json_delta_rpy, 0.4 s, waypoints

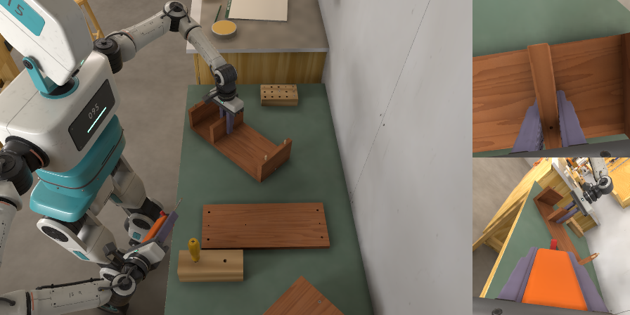R 382 -123 151, 1 96 -28, 72 19 67, 42. L 399 368 38, -1 -2 -100, -89 46 -1, 18. Base. Camera 761 -621 1180, -20 59 -78, 95 30 -1

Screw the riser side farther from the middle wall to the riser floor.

{"right": {"position": {"x": -0.2, "y": -0.6, "z": 0.8}, "rotation": {"roll": -0.1, "pitch": -0.1, "yaw": 0.0}, "grip": 0.25}, "left": {"position": {"x": -0.5, "y": 0.5, "z": 4.3}, "rotation": {"roll": -1.3, "pitch": -0.9, "yaw": -0.5}, "grip": 0.00}, "base": {"forward": -0.1, "left": 0.0, "turn_left": 0.0}}
